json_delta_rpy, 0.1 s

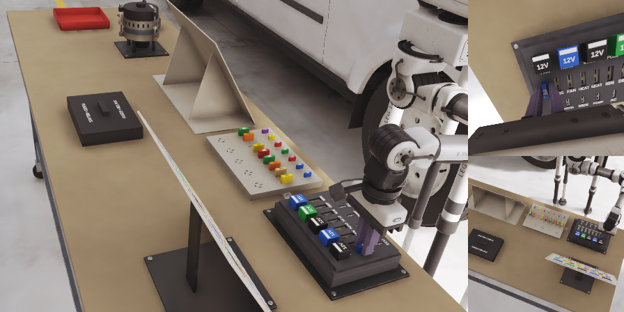R 623 347 47, -1 0 -100, 0 -100 0, 14. Base. Camera 1222 896 687, -40 -75 -52, -90 42 9

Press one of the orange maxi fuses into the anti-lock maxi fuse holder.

{"arm": {"position": {"x": 0.1, "y": -3.6, "z": 10.0}, "rotation": {"roll": 0.0, "pitch": -0.2, "yaw": 0.0}, "grip": 0.21}}
